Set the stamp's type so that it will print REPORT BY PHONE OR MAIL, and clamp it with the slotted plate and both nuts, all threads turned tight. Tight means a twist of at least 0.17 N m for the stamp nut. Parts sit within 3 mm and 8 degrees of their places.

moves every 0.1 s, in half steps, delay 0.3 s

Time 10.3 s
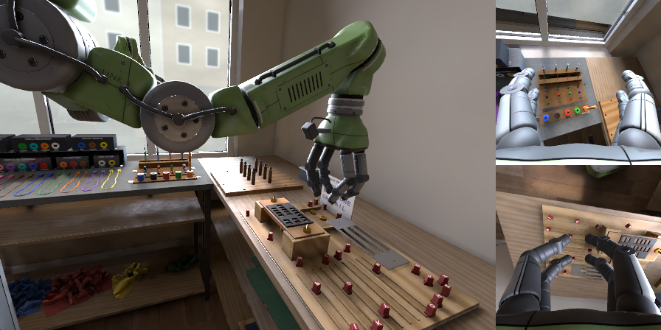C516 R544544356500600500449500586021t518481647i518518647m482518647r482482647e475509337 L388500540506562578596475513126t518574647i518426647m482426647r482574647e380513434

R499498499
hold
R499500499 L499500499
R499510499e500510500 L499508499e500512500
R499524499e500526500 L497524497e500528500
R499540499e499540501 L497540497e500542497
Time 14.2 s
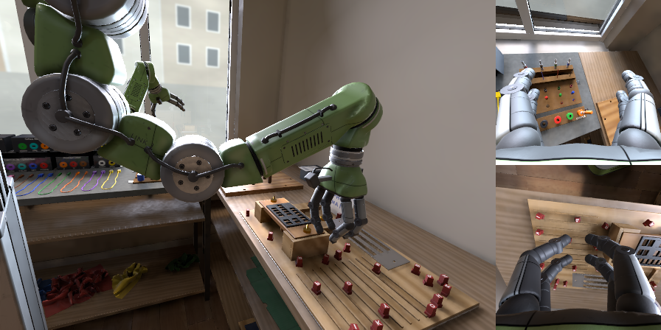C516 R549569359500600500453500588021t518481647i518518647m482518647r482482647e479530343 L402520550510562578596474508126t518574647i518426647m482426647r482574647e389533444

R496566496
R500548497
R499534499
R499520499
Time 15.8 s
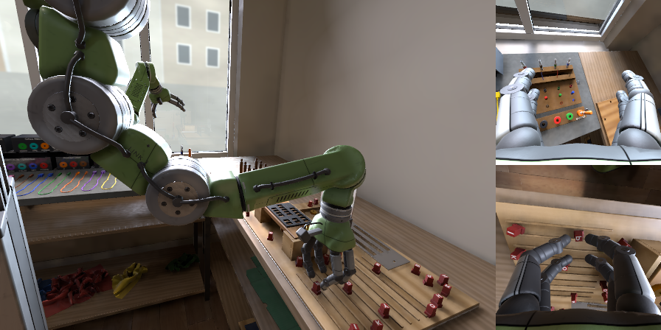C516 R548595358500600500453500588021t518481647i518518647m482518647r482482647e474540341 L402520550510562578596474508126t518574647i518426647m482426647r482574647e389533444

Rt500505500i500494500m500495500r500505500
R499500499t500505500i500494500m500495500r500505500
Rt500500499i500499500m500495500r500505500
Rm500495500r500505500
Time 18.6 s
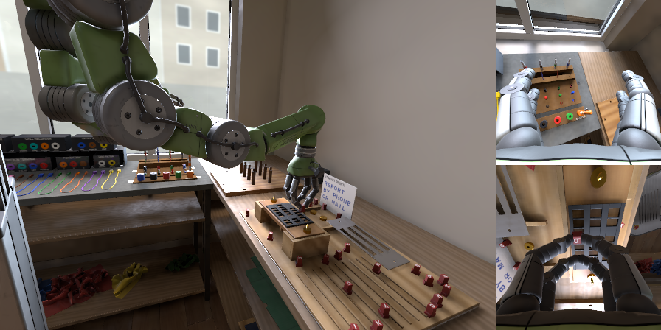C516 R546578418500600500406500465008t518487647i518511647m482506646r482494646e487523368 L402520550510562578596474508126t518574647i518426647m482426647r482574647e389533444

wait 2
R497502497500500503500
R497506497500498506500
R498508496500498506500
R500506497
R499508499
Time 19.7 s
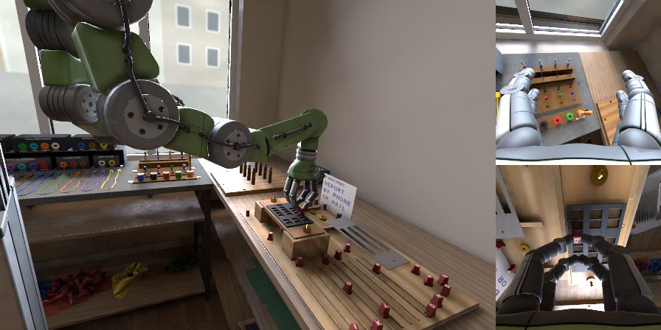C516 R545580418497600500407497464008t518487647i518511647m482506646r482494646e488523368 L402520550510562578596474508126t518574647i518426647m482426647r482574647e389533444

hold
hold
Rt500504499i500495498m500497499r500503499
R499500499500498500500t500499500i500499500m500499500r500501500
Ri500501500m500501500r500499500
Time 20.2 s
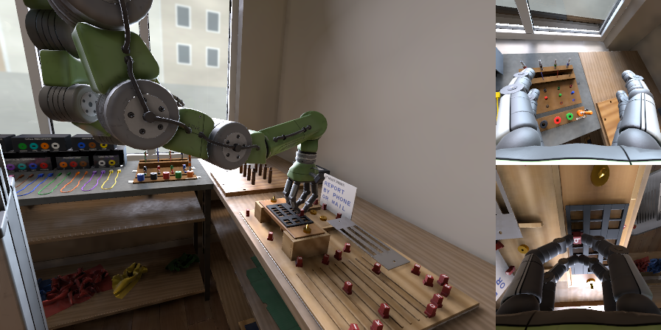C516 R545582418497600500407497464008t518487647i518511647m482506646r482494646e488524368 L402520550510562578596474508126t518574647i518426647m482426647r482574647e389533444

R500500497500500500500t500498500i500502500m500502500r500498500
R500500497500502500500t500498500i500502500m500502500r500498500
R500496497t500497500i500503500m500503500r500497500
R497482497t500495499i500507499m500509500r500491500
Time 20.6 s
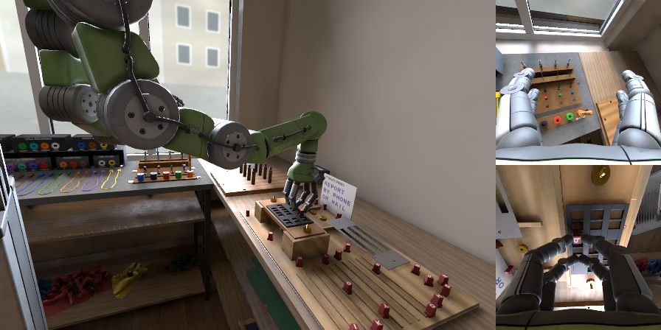C516 R545582418497600500407497463011t518485647i518512648m482507646r482493646e488524368 L402520550510562578596474508126t518574647i518426647m482426647r482574647e389533444

R497470497t500498499i500506499m500509500r500491500
R498472496
R500480489500504500500i500501500m500504501r500496501
R496488466500510500500
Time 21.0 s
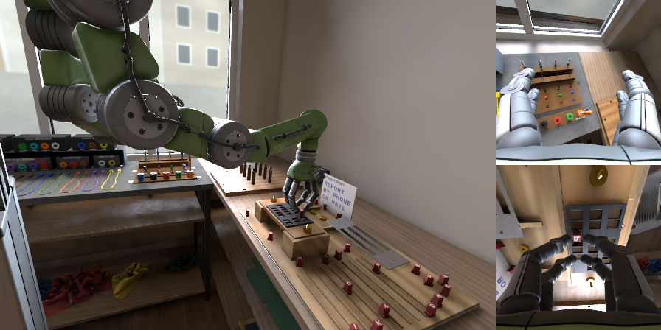C516 R545580418497600500407497464019t518481647i518517647m482513646r482487646e488524368 L402520550510562578596474508126t518574647i518426647m482426647r482574647e389533444

R492496439500518500500
R485500406500528497500
R482500377500536497500
R481500366499538499500
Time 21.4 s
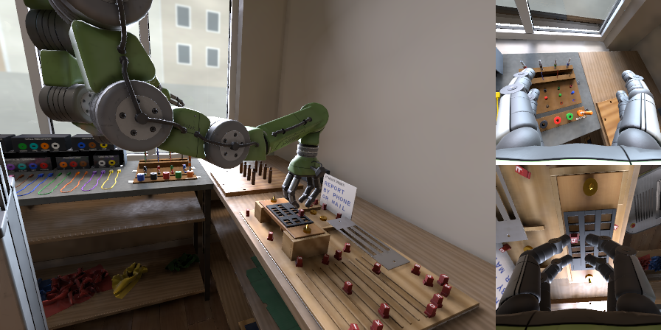C516 R545576413497600500405497469022t518481646i518519647m482518647r482482647e487523366 L402520550510562578596474508126t518574647i518426647m482426647r482574647e389533444

R481500369499538499500
R485500391499534499500
R488506417497526500500
R495530451497516500500e478508482
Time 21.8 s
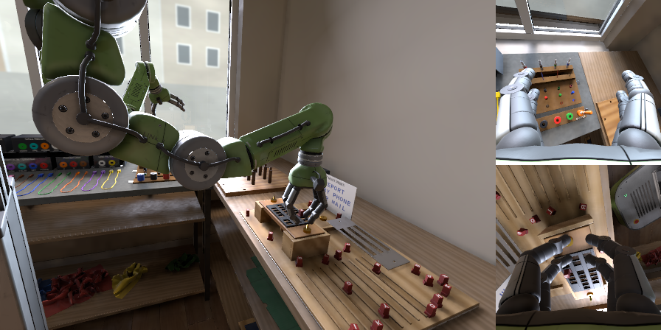C516 R541576388500600501400500494021t518481646i518519647m482518647r482482647e477529352 L402520550510562578596474508126t518574647i518426647m482426647r482574647e389533444

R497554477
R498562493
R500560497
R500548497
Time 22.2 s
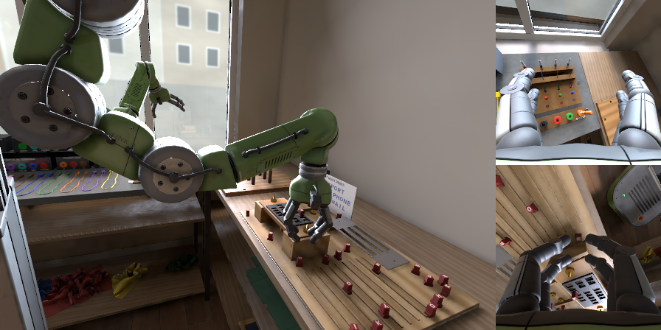C516 R539580373500600501401500511021t518481646i518519647m482518647r482482647e469532344 L402520550510562578596474508126t518574647i518426647m482426647r482574647e389533444

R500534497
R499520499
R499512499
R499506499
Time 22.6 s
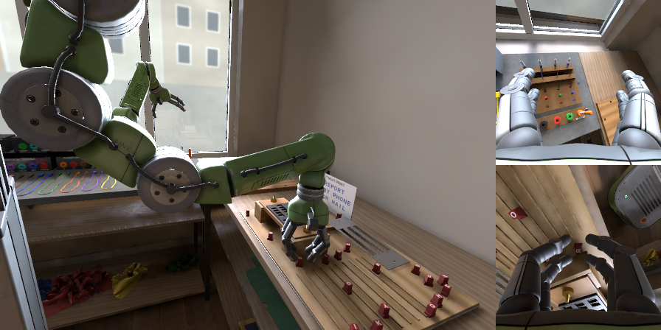C516 R539592373500600500401500511021t518481646i518519647m482518647r482482647e468536344 L402520550510562578596474508126t518574647i518426647m482426647r482574647e389533444

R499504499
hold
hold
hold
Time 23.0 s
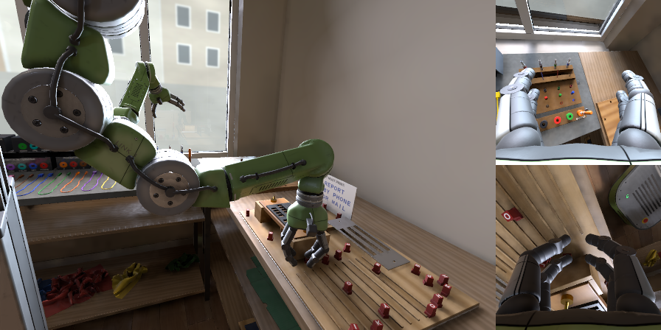C516 R539595373500600500401500511021t518481646i518519647m482518647r482482647e468537344 L402520550510562578596474508126t518574647i518426647m482426647r482574647e389533444

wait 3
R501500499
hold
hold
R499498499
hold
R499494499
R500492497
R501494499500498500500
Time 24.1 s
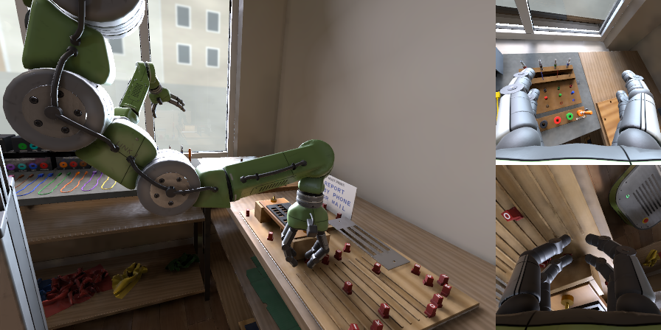C516 R539595373500600500401500511021t518481646i518519647m482518647r482482647e468537344 L402520550510562578596474508126t518574647i518426647m482426647r482574647e389533444

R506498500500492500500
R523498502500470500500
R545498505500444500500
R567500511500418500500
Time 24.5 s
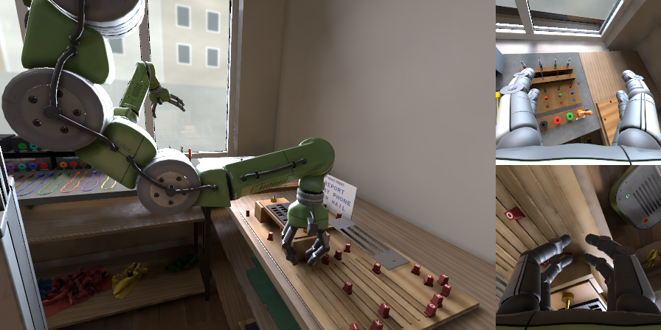C516 R540594373500600500401500510021t518481646i518519647m482518647r482482647e468537344 L402520550510562578596474508126t518574647i518426647m482426647r482574647e389533444

R578500517500404500500
R573498517499408499500
R558496514500424497500
R534496508501452499500
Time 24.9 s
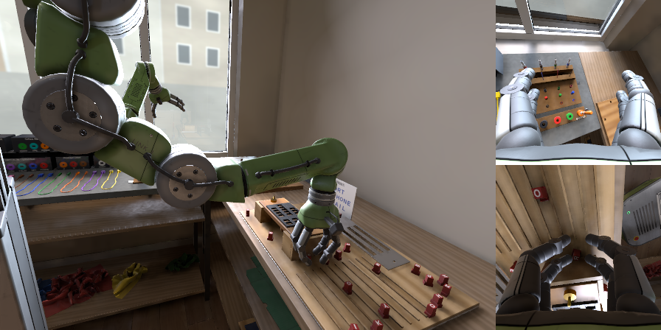C516 R549594375500600500404500472021t518481646i518519647m482518647r482482647e477534347 L402520550510562578596474508126t518574647i518426647m482426647r482574647e389533444

R514498503501478499500
hold
R499502499
R499504499
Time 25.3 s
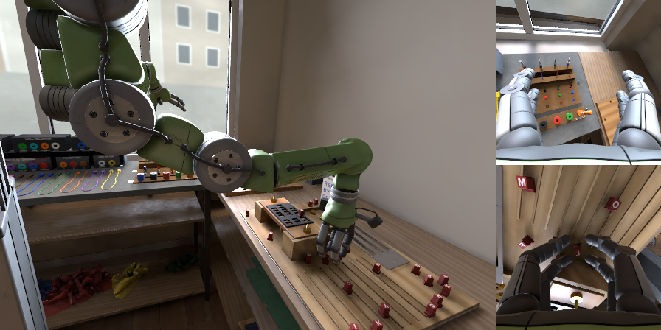C516 R561594378499600500433499426021t518481646i518519647m482518647r482482647e489529351 L402520550510562578596474508126t518574647i518426647m482426647r482574647e389533444

R499504499
hold
hold
hold
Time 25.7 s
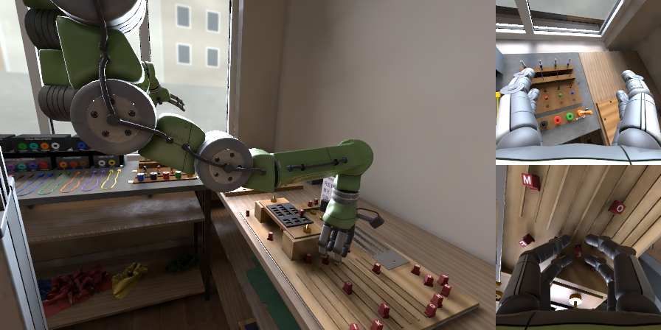C516 R562595378500600500435500424021t518481646i518519647m482518647r482482647e489529351 L402520550510562578596474508126t518574647i518426647m482426647r482574647e389533444

R500512497500502500500t500502500i500497500m500497500r500503500
R498522496500506500500t500504500i500495500m500495500r500506500
R498516496t500504500i500494500m500494500
R499506499t500504501i500494500m500494500r500506500
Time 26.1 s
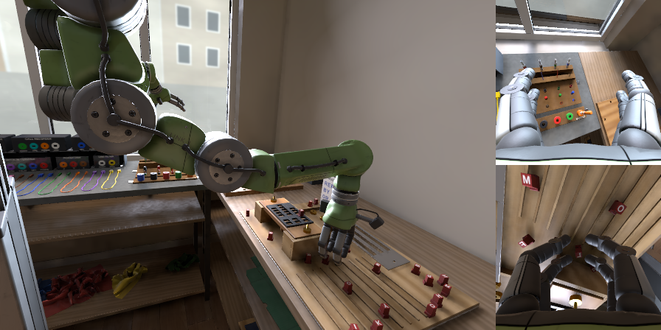C516 R562595378500600500435500424021t518481646i518519647m482518647r482482647e489529351 L402520550510562578596474508126t518574647i518426647m482426647r482574647e389533444

Rt500504501i500494500m500494500r500506500
Rt500505500i500494500m500499500r500501500
R499498499t500506499i500494499m500500499
R499496499t500506500i500494500
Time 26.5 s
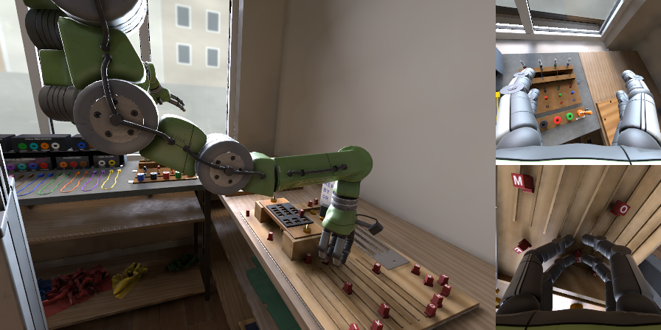C516 R562598378500600500433500426010t518486647i518512647m482513647r482487647e489530351 L402520550510562578596474508126t518574647i518426647m482426647r482574647e389533444

R500482497t500505500i500496500r500501499
R499464499t500502499i500497498m500494498r500507498
R496436499t500502498i500495497m500492498r500508497
R490414502500494500500m500493498
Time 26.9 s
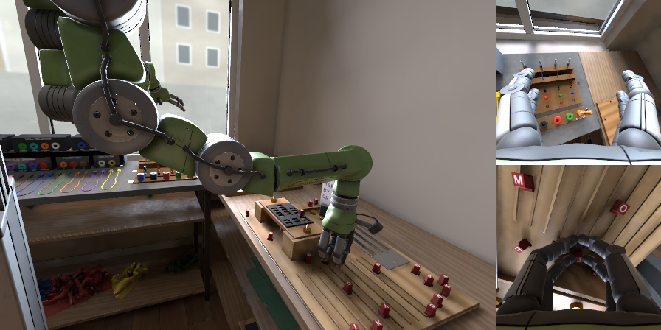C516 R562597378500600500433500426000t518493647i518506647m482514647r482487647e489530351 L402520550510562578596474508126t518574647i518426647m482426647r482574647e389533444

R471418513500482500500i500496498
R444438527500468500500
R412466546499452501500
R393486566499438501500
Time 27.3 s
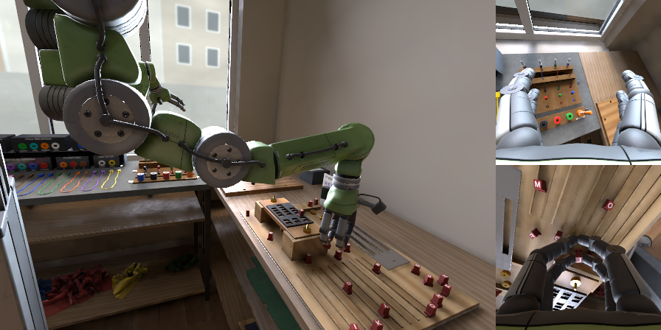C516 R561585378501600500434500425000t518493646i518506646m482513647r482488647e488526351 L402520550510562578596474508126t518574647i518426647m482426647r482574647e389533444

R397498593499430501500
R419500616500426503500
R448502633500428503500
R472502634501434501500
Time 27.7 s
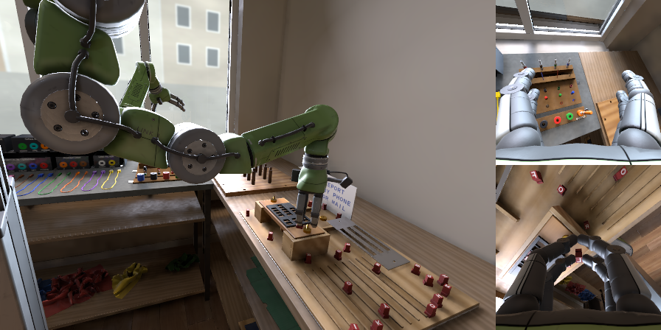C516 R542577390501600500468500405000t518493646i518506646m482513647r482488647e477525351 L402520550510562578596474508126t518574647i518426647m482426647r482574647e389533444

R487500609501448501500
R492498575503462500500
R495496540503480500500
R496498513503492500500
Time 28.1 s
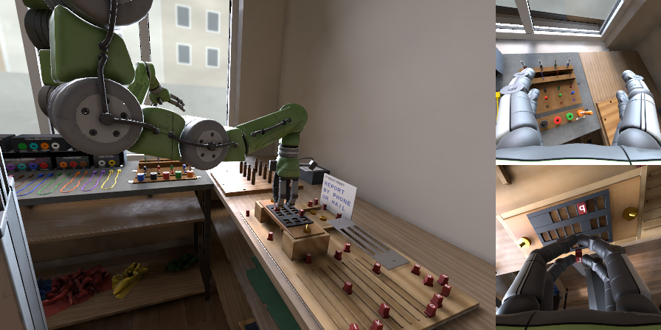C516 R532577417500600499518499402000t518493646i518506646m482513647r482488647e477523361 L402520550510562578596474508126t518574647i518426647m482426647r482574647e389533444

hold
R500504497
R501504499
R501504499
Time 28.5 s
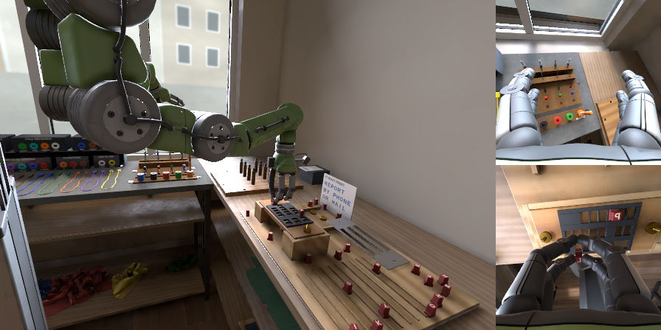C516 R531577425500600500530500405000t518493646i518506646m482513647r482488647e479521368 L402520550510562578596474508126t518574647i518426647m482426647r482574647e389533444

hold
hold
hold
hold
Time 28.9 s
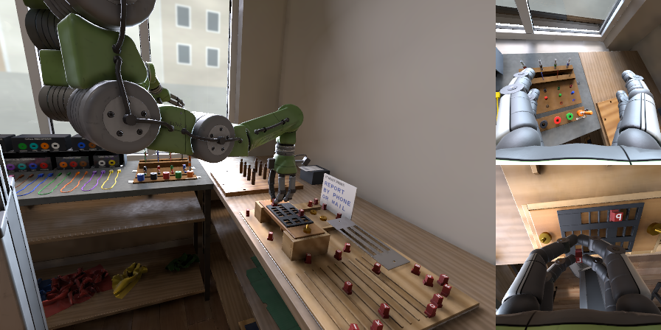C516 R531578425500600500530500405000t518493646i518506646m482513647r482488647e479521368 L402520550510562578596474508126t518574647i518426647m482426647r482574647e389533444

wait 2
R500504497
R501510499501498501500
R501512499
R499512499501500501500
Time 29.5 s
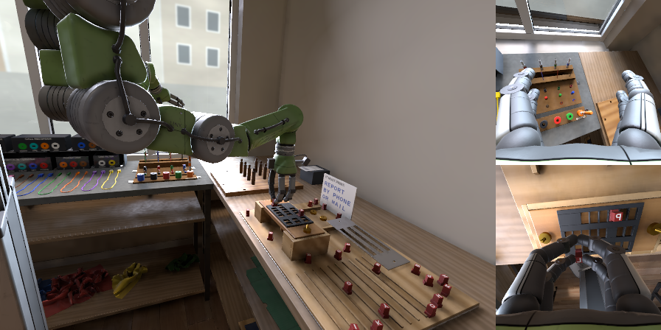C516 R531578425500600500530500405000t518493646i518506646m482513647r482488647e479521368 L402520550510562578596474508126t518574647i518426647m482426647r482574647e389533444

R499508499
R500506497
hold
hold
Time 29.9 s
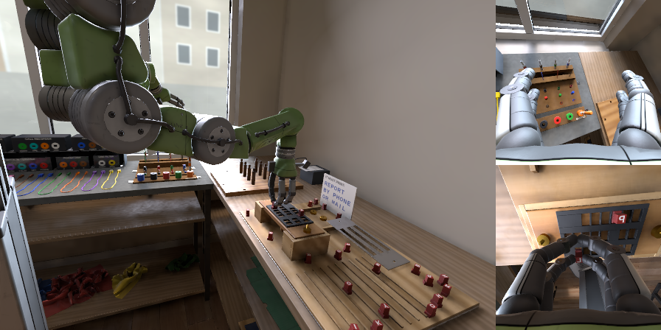C516 R532580425499600501531501405000t518493646i518506646m482513647r482488647e479522368 L402520550510562578596474508126t518574647i518426647m482426647r482574647e389533444

hold
Rt500501499i500498499m500495498r500505498
R499500499500498500500t500496500i500504500m500499499r500500499
Rt500491500i500510500m500504499r500495499
R500494497500500500500t500490501i500512501m500506500r500494500
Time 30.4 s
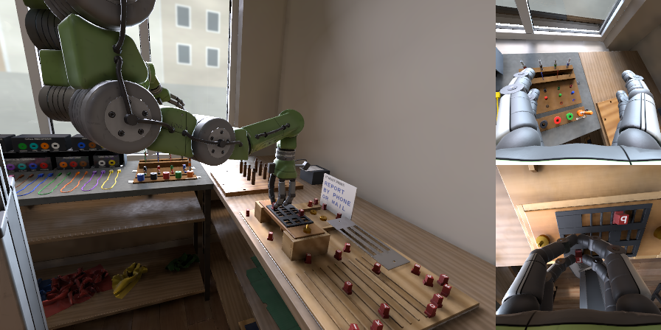C516 R532582425499600501531501405000t518493646i518506646m482513647r482488647e479523368 L402520550510562578596474508126t518574647i518426647m482426647r482574647e389533444

R500480497t500493500m500506500r500494500
R497468494500502500500t500497500m500503500
R491460489501504499500i500502500m500501500r500499500
R483462478501506496500
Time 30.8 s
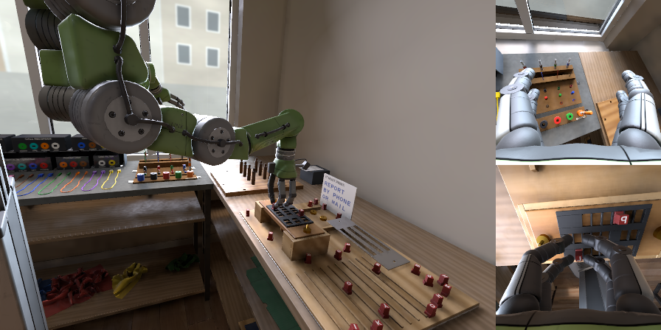C516 R532581425499600501531501405016t518483647i518515647m482517646r482484646e479522368 L402520550510562578596474508126t518574647i518426647m482426647r482574647e389533444

R465482458503510491500
R448508439501514487500
R436544425501518484500
R437572421501520484500e416546414
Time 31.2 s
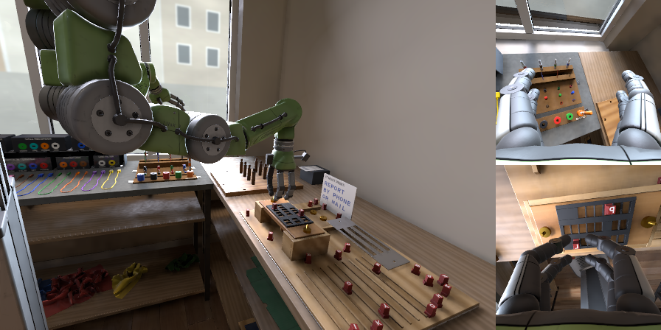C516 R529573422502600502528501404020t518482647i518518647m482519646r482482646e477521365 L402520550510562578596474508126t518574647i518426647m482426647r482574647e389533444

R463578440501518487500e442534436
R496568466501514490500
R511552488500508494500
R510536498
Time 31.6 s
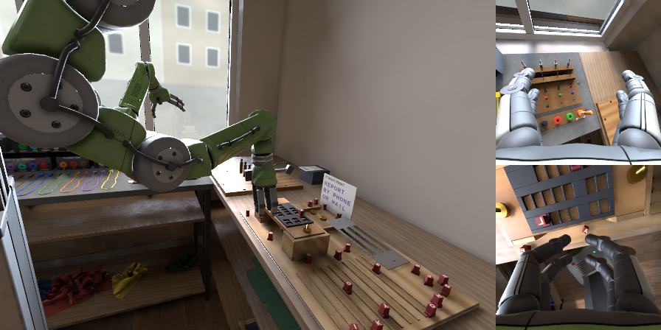C516 R517584407513599502515500401021t518482647i518518647m482519646r482482646e461530349 L402520550510562578596474508126t518574647i518426647m482426647r482574647e389533444

R504522498
R500514497
hold
R497502497
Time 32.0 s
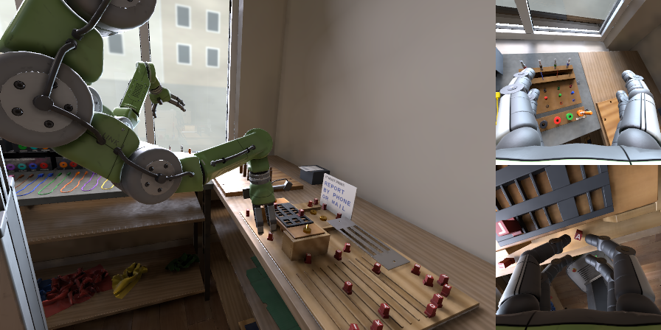C516 R519594405517599502510500401021t518482647i518518647m482519646r482482646e458534345 L402520550510562578596474508126t518574647i518426647m482426647r482574647e389533445

hold
hold
R501500499
hold
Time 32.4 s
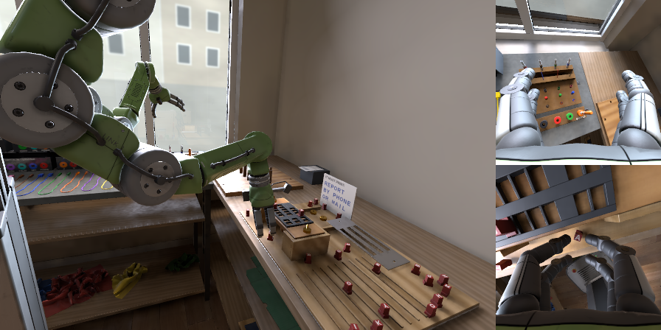C516 R519596405517598502510500401021t518482647i518518647m482519646r482482646e458534345 L402520550510562578596474508126t518574647i518426647m482426647r482574647e389533444

R500500497
R500504497
R500510497
R501512499
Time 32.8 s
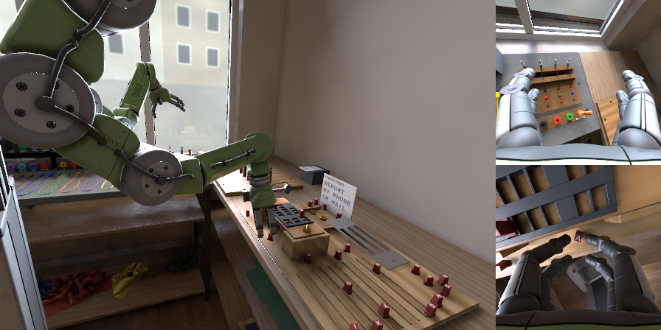C516 R519596405517599502510500401021t518482647i518518647m482519646r482482646e458535345 L402520550510562578596474508126t518574647i518426647m482426647r482574647e389533444

R501512499
R501508499
R499504499
hold
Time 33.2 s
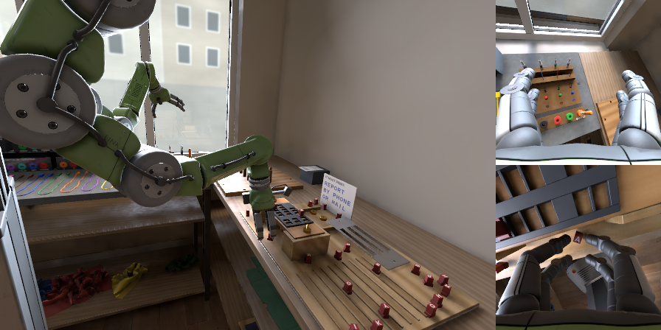C516 R519598405517599502510500401021t518482647i518518647m482519646r482482646e458535345 L402520550510562578596474508126t518574647i518426647m482426647r482574647e389533444

hold
hold
Rt500505500i500495500m500495500r500505500
R501498499500498500500
Rt500505500i500494500m500495500r500505500
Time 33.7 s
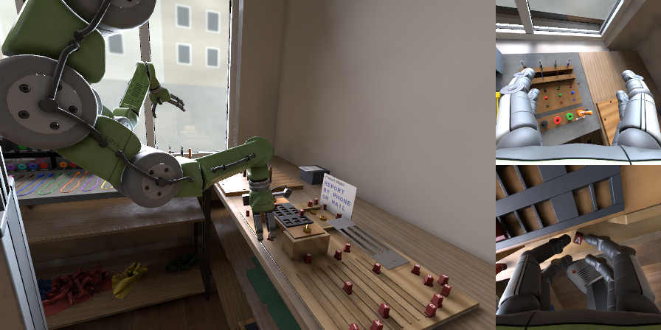C516 R519599405517599502510500401021t518482647i518518647m482519646r482482646e458535345 L402520550510562578596474508126t518574647i518426647m482426647r482574647e389533444

R500500497500502500500t500505500i500494500m500495500r500505500
Rt500505500i500494500m500495500r500505500
R499496499t500499500i500499499m500495500r500505500
R499482499t500499499m500495500r500505500
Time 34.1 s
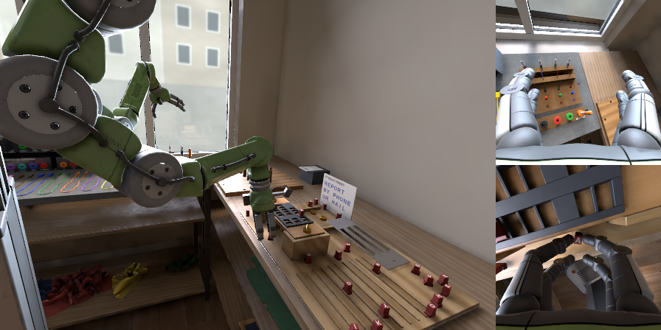C516 R519599405517599502511500401011t518487647i518514647m482514647r482487647e458535345 L402520550510562578596474508126t518574647i518426647m482426647r482574647e389533444

R500464497m500495500r500505500
R500436497t500503499i500497499m500499499r500501499
R500416497t500506498i500492497m500495497r500505497
R499420499t500507498i500490497m500493496r500507496
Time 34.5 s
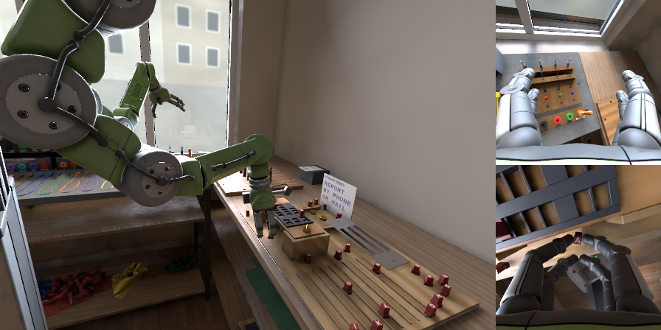C516 R519596405517599501510500400011t518486647i518513647m482508647r482492647e458535345 L402520550510562578596474508126t518574647i518426647m482426647r482574647e389533444

R500438500500498500500
R509466511500482500500
R522488524500466500500
R532496536500452500500
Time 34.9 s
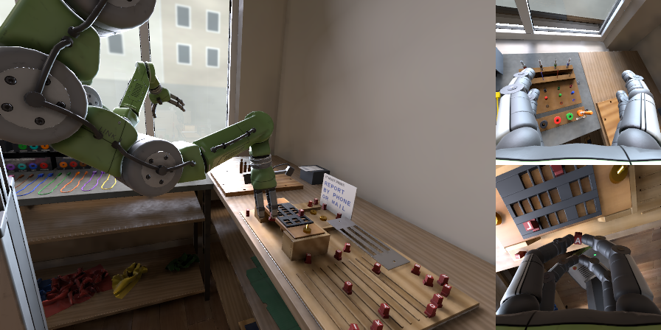C516 R519582405517598502510500400008t518488646i518512647m482507646r482494646e458531346 L402520550510562578596474508126t518574647i518426647m482426647r482574647e389533444

R535498539500448500500
R523498525500464500500
R507500507501486499500
R499502499
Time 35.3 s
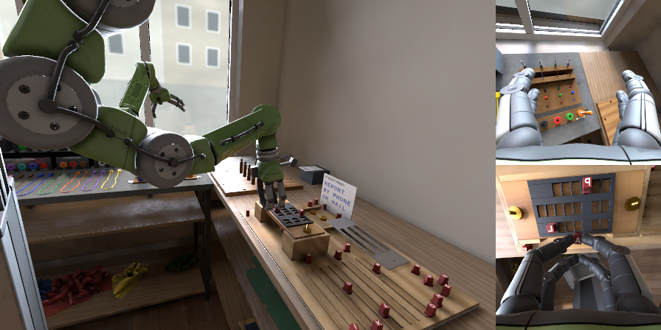C516 R524578411516599506537500407008t518488647i518512647m482506646r482494645e462528350 L402520550510562578596474508126t518574647i518426647m482426647r482574647e389533444

R497504497
R498504496500500500500
R500502497
hold
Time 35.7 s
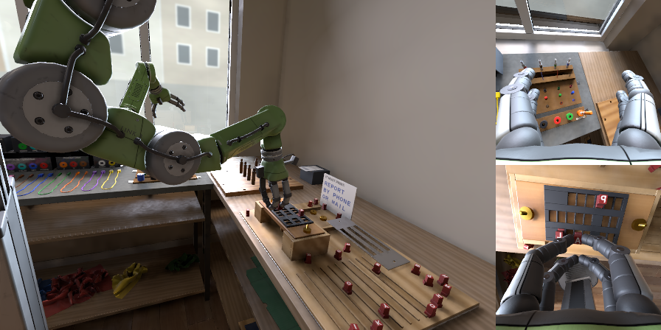C516 R526578414516598508547500412008t518488647i518512647m482506646r482494645e464528352 L402520550510562578596474508126t518574647i518426647m482426647r482574647e389533444

hold
hold
hold
hold
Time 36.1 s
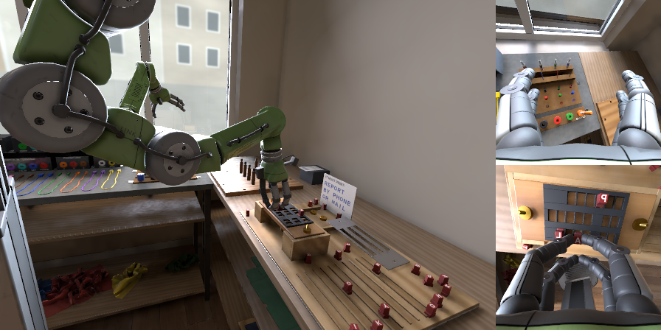C516 R526579414515598508547500412008t518488647i518512647m482506646r482494645e464528352 L402520550510562578596474508126t518574647i518426647m482426647r482574647e389533444

R500506500501502501500
R501512501501506501500
R501512499
R500512497
R500510497
R499506499
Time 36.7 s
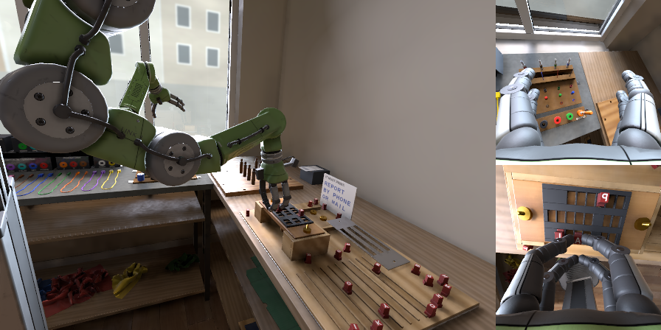C516 R526580414515599508545501411008t518488647i518512647m482506646r482494645e465528352 L402520550510562578596474508126t518574647i518426647m482426647r482574647e389533444

R499502499
hold
hold
R500500497t500503499i500495498m500497499r500503499
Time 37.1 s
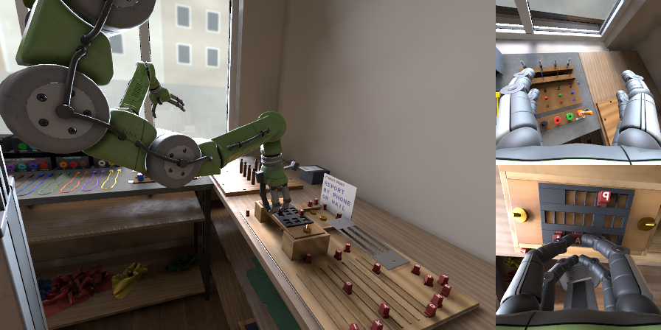C516 R526582414515599508545500410008t518488647i518512647m482506646r482494645e465529352 L402520550510562578596474508126t518574647i518426647m482426647r482574647e389533444

R500500497500498500500t500499500i500499500m500499500r500501500
R500500497i500501500m500501500r500499500
R500500497t500499500i500502500m500502500r500498500
Rt500498500i500503500m500502500r500498500
R499496499500502500500t500497500i500503500m500503500r500497500
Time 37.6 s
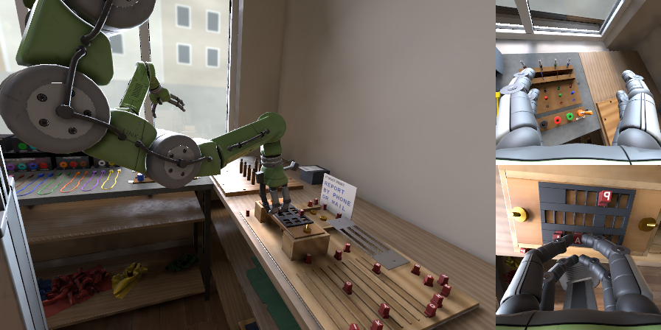C516 R526583414515599508545500411010t518486647i518512647m482507646r482493646e465529352 L402520550510562578596474508126t518574647i518426647m482426647r482574647e389533444

R499482499t500495499i500505499m500509500r500491500
R500472497t500497499r500491500
R501472496i500503500m500507501r500493501
R504480490501502501500r500496501
